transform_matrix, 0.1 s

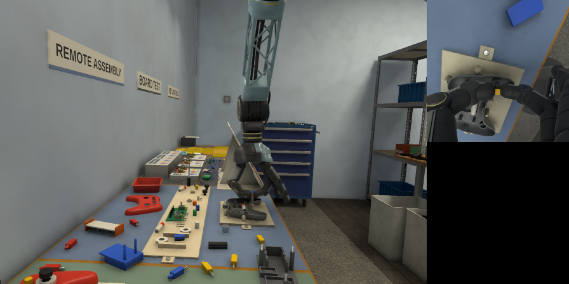R 429 -444 835, -5 0 -100, -99 9 5, 6, tips 0 -16 157, 30 95 176, 0 13 159, -30 101 174. Camera 775 347 1103, -26 -96 -11, -97 26 3
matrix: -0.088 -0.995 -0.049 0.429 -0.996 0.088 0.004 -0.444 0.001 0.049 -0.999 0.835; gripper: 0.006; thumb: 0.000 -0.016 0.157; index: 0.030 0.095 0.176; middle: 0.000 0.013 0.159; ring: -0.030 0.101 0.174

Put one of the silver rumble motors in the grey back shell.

matrix: -0.088 -0.995 -0.048 0.429 -0.996 0.088 0.003 -0.444 0.002 0.048 -0.999 0.832; gripper: 0.000; thumb: 0.000 -0.013 0.156; middle: 0.000 0.007 0.156; ring: -0.030 0.100 0.174
